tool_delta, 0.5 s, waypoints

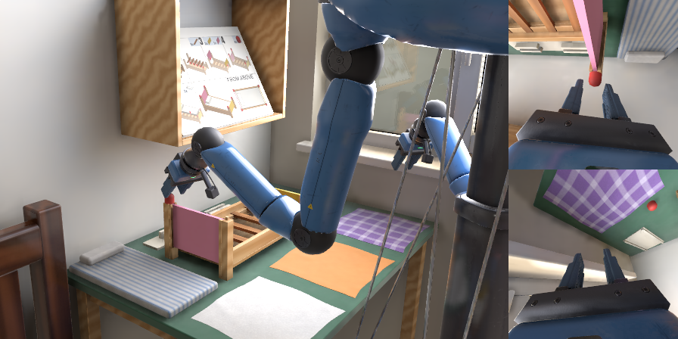R 465 446 1544, -16 82 55, -96 0 -28, 38. L -200 457 1297, -45 71 55, -78 0 -63, 38. Base. Camera 1399, 1 29 96, 100 -2 0

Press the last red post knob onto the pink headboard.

R500500500 L546327426506508506500 B500500500
